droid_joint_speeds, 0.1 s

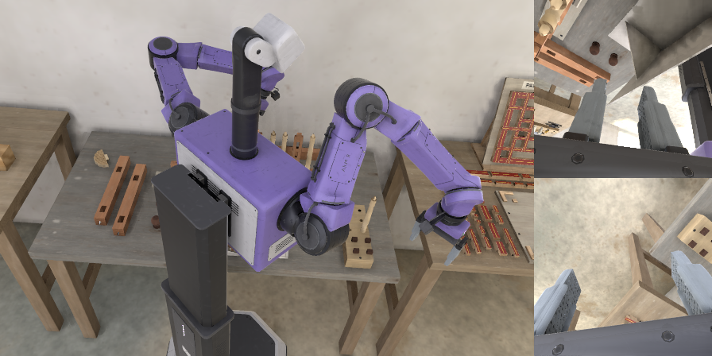R joints 160 -14 -39 126 46 -60 -40, 353 -412 388, -1 0 -100, -1 100 0, 94. L joints 133 72 51 128 67 138 -14, 300 298 383, -46 12 -88, -26 -97 0, 34. Torso joints 832. Base. Camera -478 -581 1276, 52 49 -69, 73 -68 7

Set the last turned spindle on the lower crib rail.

[-0.31, 0.12, 0.48, -0.22, -0.43, -0.05, 0.34, 0.00, 0.00, -0.01, 0.00, -0.01, 0.00, 0.00, 0.00, 0.63, 0.000, 0.000, 0.000, 0.00]
